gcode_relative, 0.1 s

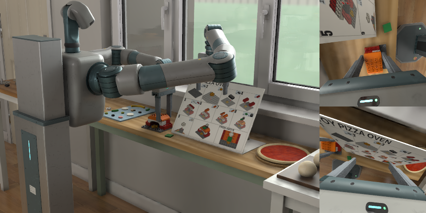R 543 -374 241, 0 0 -100, 13 -99 0, 128. L 517 -100 63, 0 0 -100, -100 -5 0, 71. Base. Camera -1018 -1534 692, 70 67 -26, 69 -72 0

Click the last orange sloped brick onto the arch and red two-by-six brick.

T2 G91 G1 X-0.2 Y-1.1 Z12.3
